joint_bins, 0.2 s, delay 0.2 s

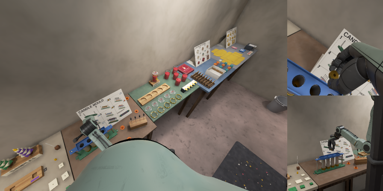R joints -40 3 111 -7 -77 12, 475 326 210, 1 1 -100, 88 47 1, 20, tips 19 35 149, 31 74 150, 8 76 150, -13 52 68. Torso joints 825. Base. Camera 105 -13 999, 62 -11 -78, -17 -99 0

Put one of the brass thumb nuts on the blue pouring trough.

150 121 136 141 128 108 13 128 128 128 128 128 128 128 128 128 128 128 128 128 128 128 128
